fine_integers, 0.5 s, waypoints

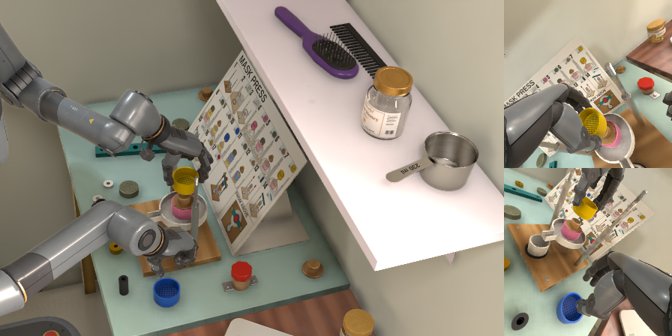R 407 -188 82, 0 1 -100, 90 43 0, 36, tips 17 20 123, 26 73 125, 6 73 124, -13 41 66. L 482 -29 170, 1 0 -100, -100 -1 -1, 51, tips 16 -13 124, 27 -80 125, 6 -81 125, -13 -42 57. Base. Camera 139 -1202 1350, 29 67 -68, 94 -32 8
40717,-18820,8187,-16774,-26483,-46,3644,1715,2011,12334,2591,7315,12489,560,7293,12416,-1314,4058,6647,48215,-2871,16991,-22251,22116,-44,5093,1640,-1273,12383,2652,-7964,12490,560,-8068,12457,-1350,-4233,5712,0,0,0

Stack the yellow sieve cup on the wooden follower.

40751,-18792,8174,-16774,-26484,-36,3648,1726,2049,12332,2638,7352,12488,560,7327,12413,-1328,4047,6620,47888,-3130,15454,-22269,22162,-17,3646,1687,-2386,12294,2665,-7381,12446,560,-7386,12361,-1329,-4159,5759,1,0,3
